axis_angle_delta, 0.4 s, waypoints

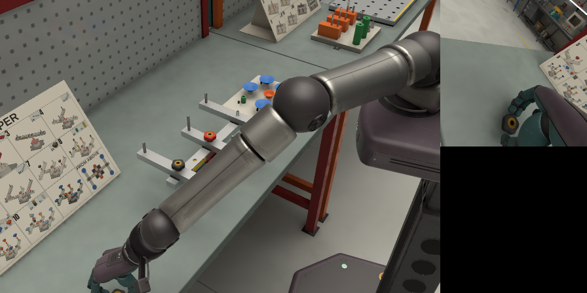R 566 531 21, 0 0 -100, 94 35 0, 38, tips 15 20 124, 24 73 125, 6 73 125, -10 40 66, -22 39 60. Base. Camera 165 952 909, 27 -71 -65, -94 -35 0

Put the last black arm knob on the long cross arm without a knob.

position: 0.0 0.0 -0.3; rotation: -0.04 -0.01 1.00 0.6; gripper: 2.7; thumb: 0.0 0.5 0.0; index: 0.0 -0.7 0.0; middle: 0.0 -0.8 0.0; ring: 0.0 0.0 0.0; little: 0.1 0.0 0.0
base: 0.0 0.0 0.0
